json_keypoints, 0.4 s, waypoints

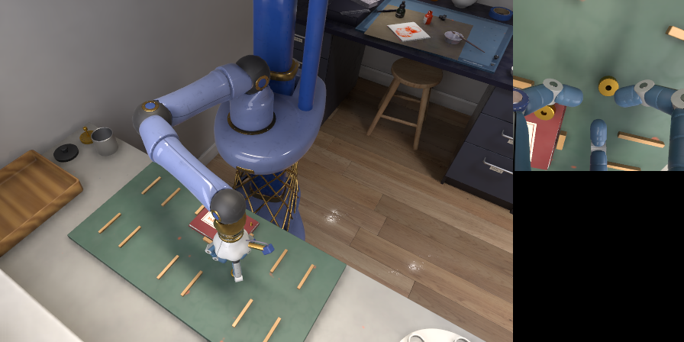R 532 118 50, -1 1 -100, 89 -45 -1, 36, tips 0 -26 133, 22 13 132, -23 13 133. Base. Camera 965 325 949, -63 -21 -75, -33 95 0
{"arm": {"points": [532.4, 117.5, 170.1, 506.8, 130.7, 50.3, 556.8, 105.6, 49.9], "thumb": [0.0, -25.9, 132.6], "index": [22.4, 13.0, 132.4], "middle": [-22.7, 13.1, 132.7]}, "base": [0.0, 0.0, 0.000]}

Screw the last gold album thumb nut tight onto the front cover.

{"arm": {"points": [540.2, 120.7, 162.0, 514.5, 110.0, 41.9, 566.0, 133.3, 42.1], "thumb": [0.0, -26.5, 132.9], "index": [22.0, 12.9, 132.5], "middle": [-22.6, 13.1, 132.8]}, "base": [0.1, 0.2, 0.000]}
